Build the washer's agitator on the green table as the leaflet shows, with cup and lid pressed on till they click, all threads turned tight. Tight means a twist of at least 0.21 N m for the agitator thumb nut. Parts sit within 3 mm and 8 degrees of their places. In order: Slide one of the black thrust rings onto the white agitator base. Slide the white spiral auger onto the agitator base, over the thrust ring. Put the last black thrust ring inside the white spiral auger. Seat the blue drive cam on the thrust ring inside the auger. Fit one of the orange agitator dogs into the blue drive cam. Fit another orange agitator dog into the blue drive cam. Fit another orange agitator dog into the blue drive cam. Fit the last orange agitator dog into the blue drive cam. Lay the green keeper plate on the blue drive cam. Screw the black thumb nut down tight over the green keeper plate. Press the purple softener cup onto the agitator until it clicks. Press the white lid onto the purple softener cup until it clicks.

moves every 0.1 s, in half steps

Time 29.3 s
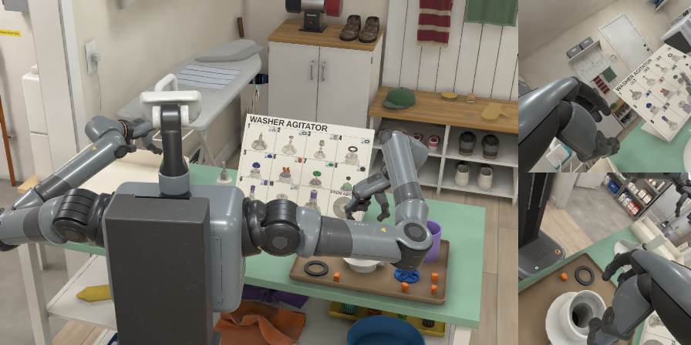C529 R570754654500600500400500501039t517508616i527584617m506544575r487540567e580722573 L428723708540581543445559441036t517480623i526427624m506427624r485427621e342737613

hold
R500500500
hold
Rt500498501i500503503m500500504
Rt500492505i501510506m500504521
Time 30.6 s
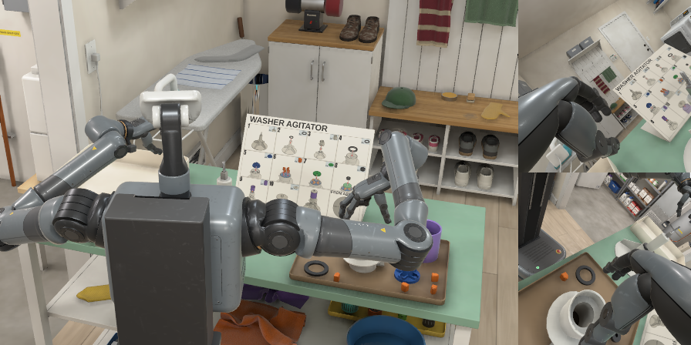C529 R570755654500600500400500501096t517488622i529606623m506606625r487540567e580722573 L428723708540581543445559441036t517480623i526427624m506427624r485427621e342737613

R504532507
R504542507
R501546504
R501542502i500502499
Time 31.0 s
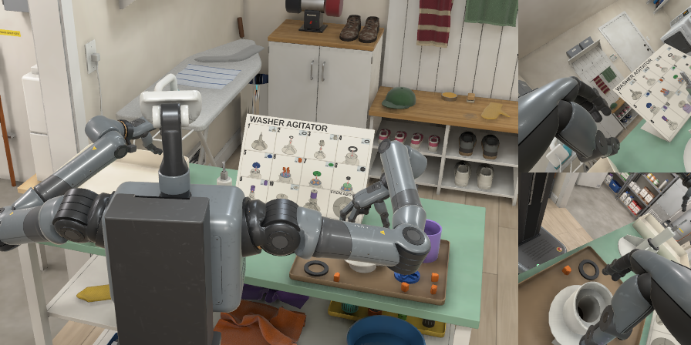C529 R570764656500600500400500500096t517489622i529602625m506605625r487540567e579725574 L428723708539581543445559441036t517480623i526427624m506427624r485427621e342737613

R500534500
R500526500
R500520500
R500510500
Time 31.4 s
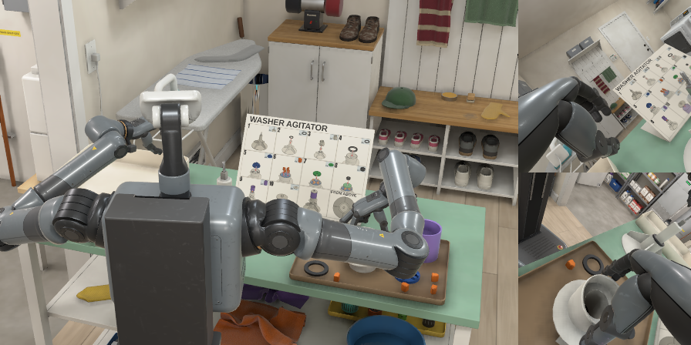C529 R570770656500600500400500501096t517489622i528600625m506605625r487540567e579728574 L428723708539581543445559441036t517480623i526427624m506427624r485427621e342737613

hold
hold
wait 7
Rt500502501i500502499
Rt500510502i500498500m500495500
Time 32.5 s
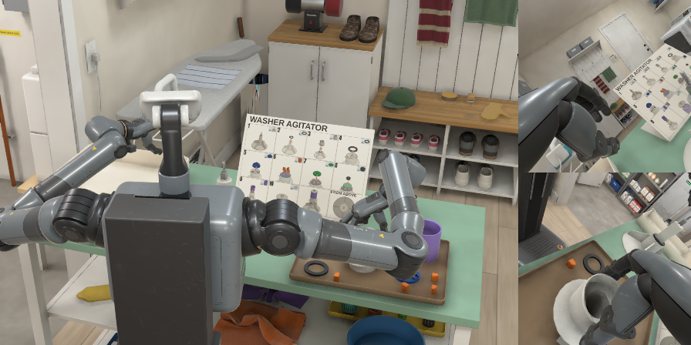C529 R570770656500600500400500501096t517489622i528600625m506605625r487540567e579728574 L428723708540581543445559441036t517480623i526427624m506427624r485427621e342737613

Rt500510501i500498499
Rm500495500
Rt500503500i501506499m500495500
Rt500498500m500495500
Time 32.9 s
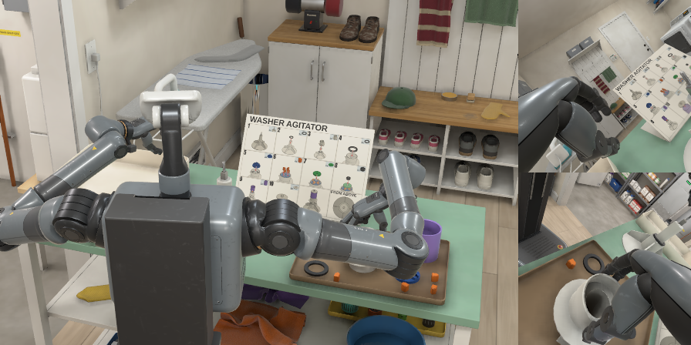C529 R570770656500600500400500501083t517499624i528598625m506598625r487540567e579728574 L428723708539581543445559441036t517480623i526427624m506427624r485427621e342737613

Rm500495500
Rm500495500
Rt500499500m500495500
Rm500495500
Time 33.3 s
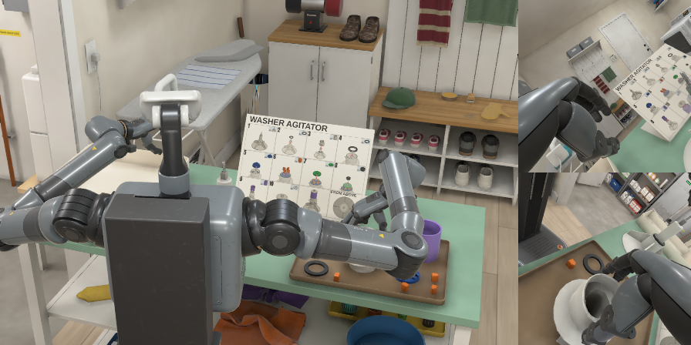C529 R570770656500600500400500501084t517496624i529603624m506592625r487540567e579728574 L428723708540581543445559441036t517480623i526427624m506427624r485427621e342737613

Rm500495500
Rt500505501i500496501m500499500
Rt500515502i499492502m500496500r500500498
Rt501525501i499487503m500491499r500500497
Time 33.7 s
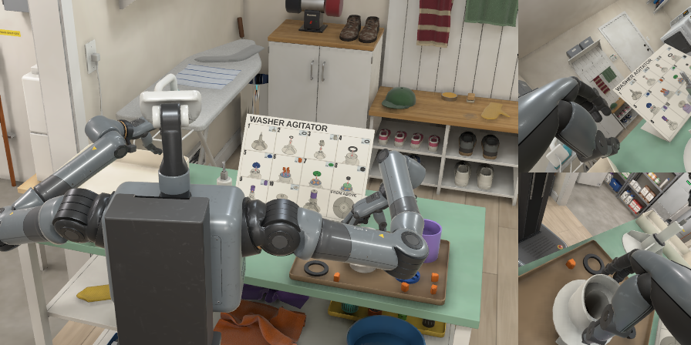C529 R570770656500600500400500501079t517499624i528599625m506590625r487540566e579728574 L428723708539581543445559441036t517480623i526427624m506427624r485427621e342737613

Rt501526500i499488502m500487498r500500497
Ri500491501m500483498r500500497
Rr500500497
R500490500r500500497
